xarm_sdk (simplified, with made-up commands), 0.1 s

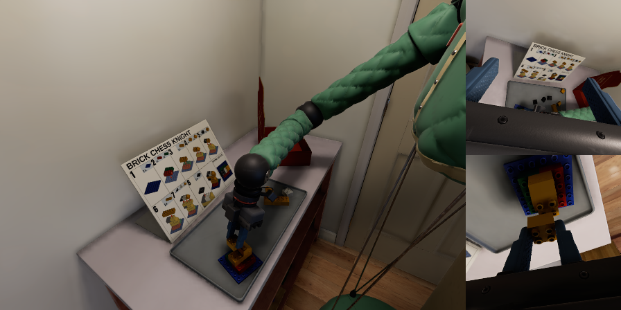R 502 302 925, 10 29 -95, -94 33 0, 30. L 607 543 1471, 65 -41 -64, -15 -89 42, 110. Camera 264 652 1437, 48 -72 -50, -85 -53 -4
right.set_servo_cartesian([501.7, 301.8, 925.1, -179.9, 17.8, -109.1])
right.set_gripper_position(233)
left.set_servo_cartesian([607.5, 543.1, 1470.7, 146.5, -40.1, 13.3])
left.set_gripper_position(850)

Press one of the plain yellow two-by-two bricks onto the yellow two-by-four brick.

right.set_servo_cartesian([495.9, 311.5, 920.6, -179.9, 17.7, -108.6])
right.set_gripper_position(155)
left.set_servo_cartesian([607.2, 542.1, 1471.3, 146.5, -40.2, 13.2])
